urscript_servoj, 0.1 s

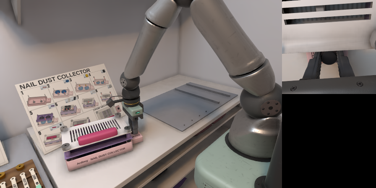R joints -39 31 -16 120 17 32 -64, 436 186 46, 0 0 -100, 96 -27 0, 27. Torso joints 497. Base. Camera -107 587 492, 71 -59 -39, -66 -75 -5
servoj([-0.6788, 0.5350, -0.2876, 2.0868, 0.2882, 0.5573, -1.1185])
rq_move(193)
set_torso([0.497])
set_base([0.000, 0.000, 0.0000])

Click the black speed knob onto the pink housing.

servoj([-0.6791, 0.5344, -0.2880, 2.0863, 0.2876, 0.5583, -1.1179])
rq_move(167)
